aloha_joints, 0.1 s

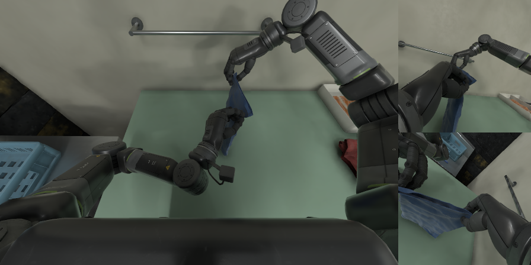R joints 86 40 -64 83 110 -81 -44, 504 -130 271, 1 7 -100, 4 100 7, 0, tips 15 46 121, 20 58 125, 4 55 125, -13 51 122, -28 53 109. L joints 49 16 -88 135 -40 -79 119, 335 -126 261, 48 -82 -32, -78 -23 -59, 0, tips 16 -47 122, 21 -59 126, 4 -53 124, -13 -51 121, -27 -53 110. Torso joints 296. Base. Head 0 54. Camera 83 -1 574, 55 0 -84, 0 -100 0
[0.856, 0.272, -1.539, 2.352, -0.706, -1.371, 2.072, 0.00, 0.016, -0.047, 0.122, 0.021, -0.059, 0.126, 0.004, -0.053, 0.124, -0.013, -0.051, 0.121, -0.027, -0.053, 0.110, 1.495, 0.694, -1.118, 1.455, 1.928, -1.410, -0.762, 0.00, 0.015, 0.046, 0.121, 0.020, 0.058, 0.125, 0.004, 0.055, 0.125, -0.013, 0.051, 0.122, -0.028, 0.053, 0.109, 0.296, 0.000, 0.000, 0.000, 0.000, 0.951]

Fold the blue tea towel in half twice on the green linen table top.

[0.847, 0.369, -1.548, 2.403, -0.720, -1.341, 2.097, 0.00, 0.019, -0.067, 0.111, 0.020, -0.042, 0.119, 0.004, -0.047, 0.121, -0.013, -0.052, 0.121, -0.027, -0.054, 0.110, 1.500, 0.638, -1.143, 1.452, 1.894, -1.385, -0.718, 0.00, 0.019, 0.066, 0.111, 0.020, 0.041, 0.119, 0.004, 0.048, 0.121, -0.013, 0.052, 0.122, -0.028, 0.053, 0.109, 0.295, 0.000, 0.000, 0.000, -0.001, 0.950]
